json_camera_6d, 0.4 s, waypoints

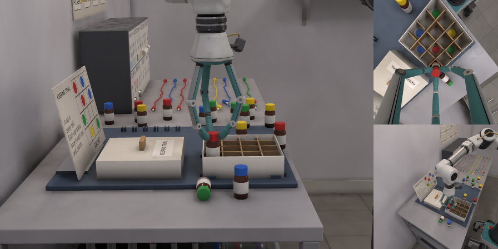R 52 18 1132, 2 97 25, 23 24 -94, 21, tips 0 -16 199, 14 8 199, -15 9 199. Base. Camera 403, -2 -97 -25
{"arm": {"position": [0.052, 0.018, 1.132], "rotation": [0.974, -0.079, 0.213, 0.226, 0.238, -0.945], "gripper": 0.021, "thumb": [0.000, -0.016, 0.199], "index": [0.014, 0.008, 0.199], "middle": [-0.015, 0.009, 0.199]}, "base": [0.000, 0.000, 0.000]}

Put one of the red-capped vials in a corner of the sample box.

{"arm": {"position": [0.053, 0.041, 1.138], "rotation": [0.974, -0.079, 0.213, 0.225, 0.237, -0.945], "gripper": 0.006, "thumb": [0.000, -0.013, 0.198], "index": [0.007, 0.005, 0.197], "middle": [-0.009, 0.006, 0.197]}, "base": [0.000, 0.000, 0.000]}
